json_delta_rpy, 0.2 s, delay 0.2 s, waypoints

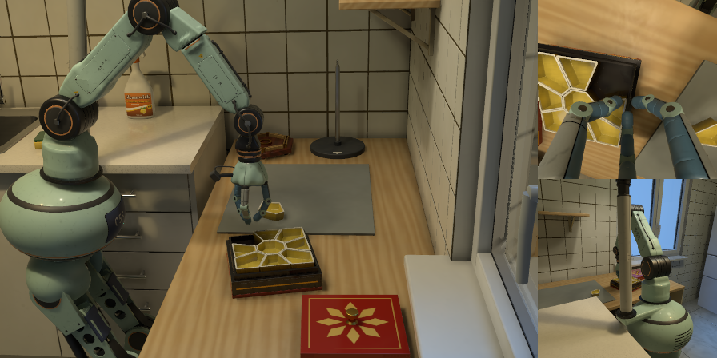R 461 -94 111, -2 -14 -99, 15 98 -14, 17, tips 0 -17 147, 14 8 146, -14 8 146. Base. Camera 704 -1666 876, -11 92 -38, 99 10 -4

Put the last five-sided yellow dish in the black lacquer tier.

{"arm": {"position": {"x": 11.5, "y": 76.6, "z": 0.0}, "rotation": {"roll": 0.0, "pitch": 0.0, "yaw": -1.5}, "index": {"index_x": -0.1, "index_y": 0.5, "index_z": 0.1}, "middle": {"middle_x": 0.6, "middle_y": -0.2, "middle_z": -0.5}}, "base": {"forward": -0.6, "left": 0.0, "turn_left": 0.0}}
